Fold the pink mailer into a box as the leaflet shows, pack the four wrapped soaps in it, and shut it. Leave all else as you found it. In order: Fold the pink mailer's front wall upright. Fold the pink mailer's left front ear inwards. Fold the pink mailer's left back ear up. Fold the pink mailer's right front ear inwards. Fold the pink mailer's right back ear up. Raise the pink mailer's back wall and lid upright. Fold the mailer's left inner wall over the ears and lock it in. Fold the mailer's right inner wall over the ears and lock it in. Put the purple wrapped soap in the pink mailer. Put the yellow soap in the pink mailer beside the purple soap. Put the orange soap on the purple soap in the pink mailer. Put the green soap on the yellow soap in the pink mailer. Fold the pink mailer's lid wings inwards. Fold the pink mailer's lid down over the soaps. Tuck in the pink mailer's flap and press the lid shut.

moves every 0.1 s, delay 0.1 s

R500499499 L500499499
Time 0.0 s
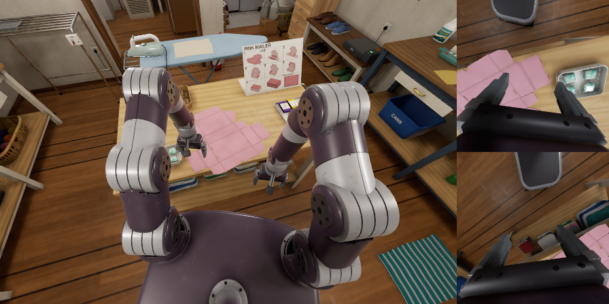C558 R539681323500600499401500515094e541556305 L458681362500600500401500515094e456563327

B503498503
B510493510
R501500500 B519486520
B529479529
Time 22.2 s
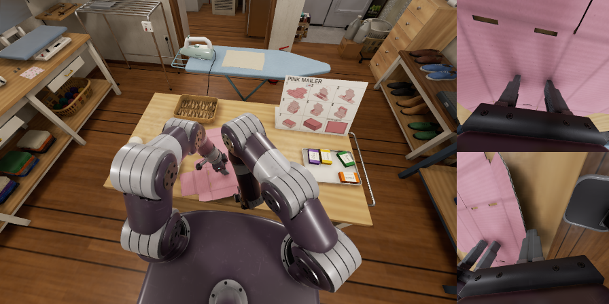C558 R513707320492594534519535408000e507586318 L495711358534594507480499598050e467595323

R501487516489501498500
R501488518487501497510
R501490518485500497509
R500492518485500497513 L502509496
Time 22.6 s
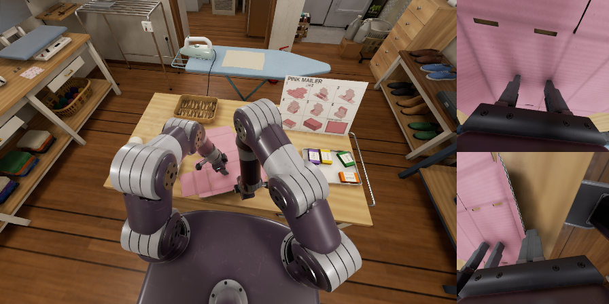C558 R514703324495598521521522405000e514576318 L495710357534594507480500598050e466595323

R503495518488501497500
R503497518493501498514
R501498520499500500500
R498498524504500501505
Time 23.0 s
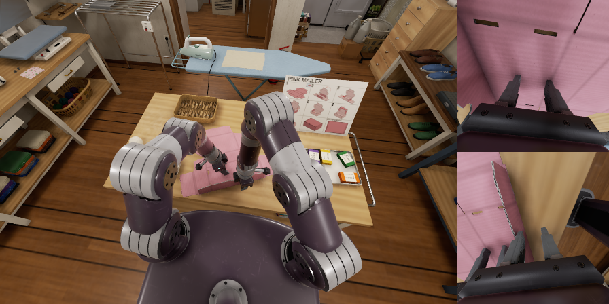C558 R514700331499600501521501402035e519573319 L495711357534594507480500598050e467595322

R497497528506501501500
R496497527505501501496
R499501509499500500500
R503506488494500499476
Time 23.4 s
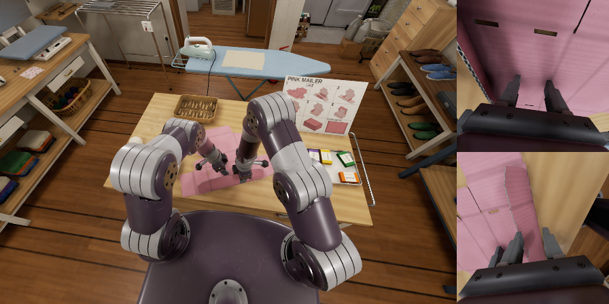C558 R513699341498600506521506402040e520574320 L495711357534594507480500598050e467595322

R504507483495500499500
R503506488
hold
hold
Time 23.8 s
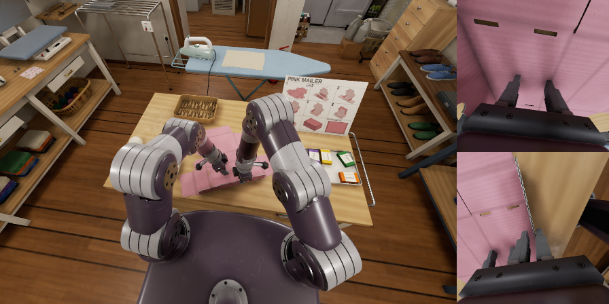C558 R514701337499600500521500402016e520576321 L495711357534594507480500598050e467595322

hold
R500500500500500500484
hold
hold
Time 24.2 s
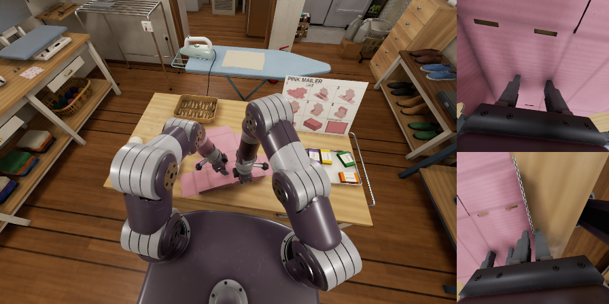C558 R514702336499600500522500402004e520576321 L495711357534594507480500598050e467595322

hold
hold
hold
L496492497
R502500499499503500500 L490477499500501501490
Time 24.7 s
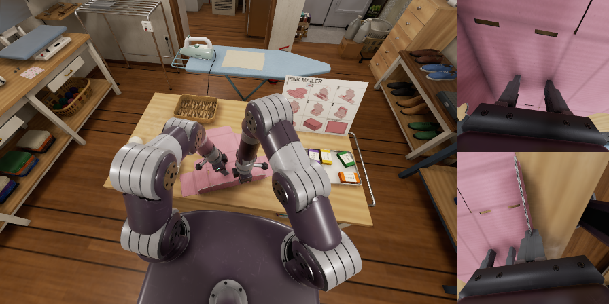C558 R514702336499600501523501403002e520576321 L494710357534594507480500598050e467595322

R505500497499507500500 L487475511501506504500
R508500495499510500500 L486485520500511508485
R510500495499514500500 L486495528500514511500
R511500496500515500500 L486499532500514512488
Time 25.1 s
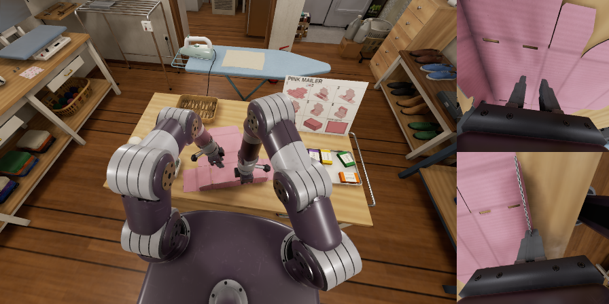C558 R516702335500600500512500401002e521576321 L489703362527596504491499600029e465588325

R511499496500516500500 L486501534501515512500
R510500496499516500500 L486500533501515512491
R509500496499516500500 L485500533501514513500
R509500496500515500500 L486500533501514512494
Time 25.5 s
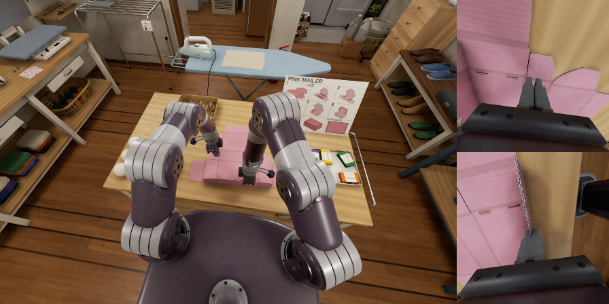C558 R520702333500600500487500401002e524575321 L483703377511599500513498599006e467591333

R508500498500512500500 L489500527501512510500
R506500499499509500500 L493499519501508507500
R503500500499506500500 L496499510501505504500
R502500499500504500500 L498499504501503502500
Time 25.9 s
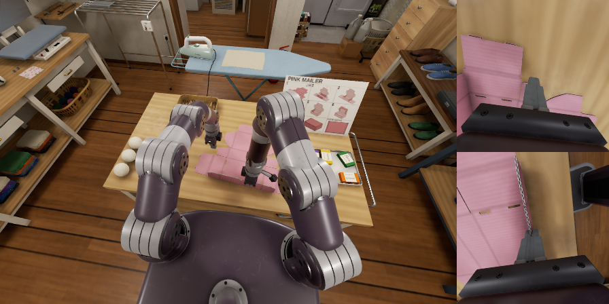C558 R523702332500600500471499404002e526575321 L479703387498600500528500596000e468598337

L500499502501501501500
hold
hold
hold
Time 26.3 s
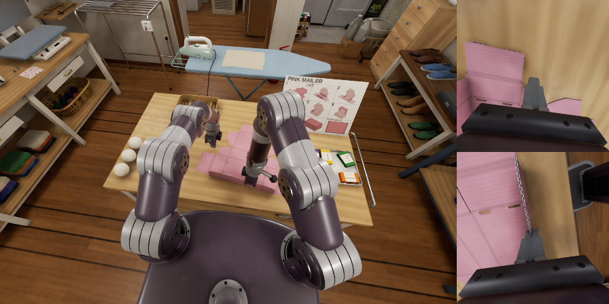C558 R523702332500600500469500405002e526575322 L478703388497600501530500596000e468599338

R499501500 L503513500
R499503500 L507524500500501501500
R500505501 L506524500
R500506502 L503515500
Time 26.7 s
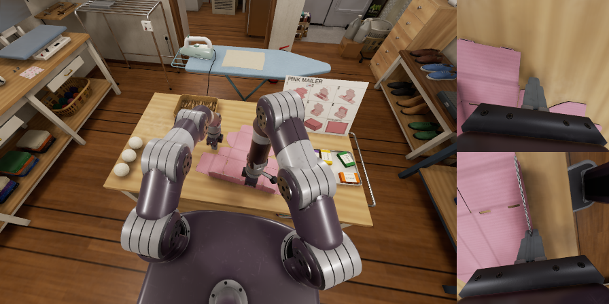C558 R523702332500600501469501405002e526575322 L480710389496600501530501595000e470604339

R500507502 L501507499
hold
hold
L500503499500500500500
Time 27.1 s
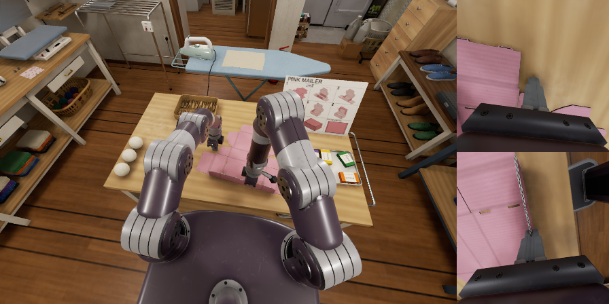C558 R524702333500600501469501405002e526575323 L481712390497600501531500595000e470608340

hold
hold
hold
hold
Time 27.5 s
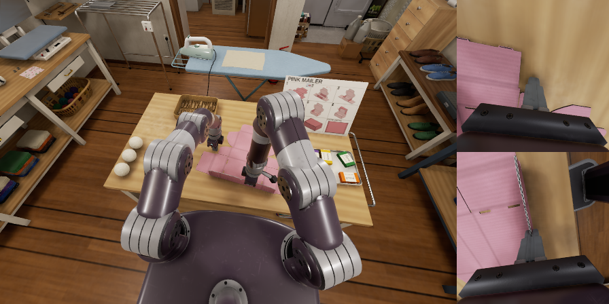C558 R524702333500600502469502405002e527575323 L481712389497600501531500595000e470608340

L505502498
L509501497
L513501496
L514500495
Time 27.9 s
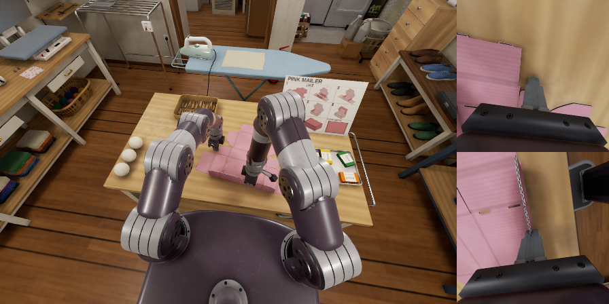C558 R523702333500600500469499405002e527575323 L482712389496600501530500595000e471607340

L511500495
L508499495
hold
hold
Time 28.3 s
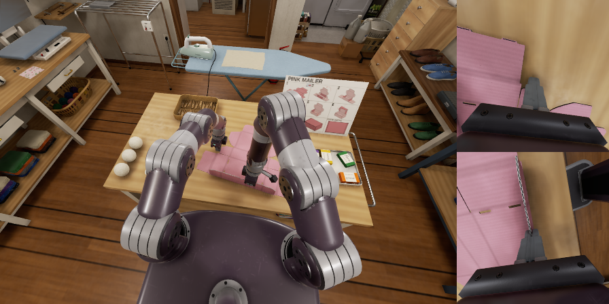C558 R524702332500600499466499406002e527575322 L485712388496600502530499595000e473607339

hold
L504499495
hold
hold
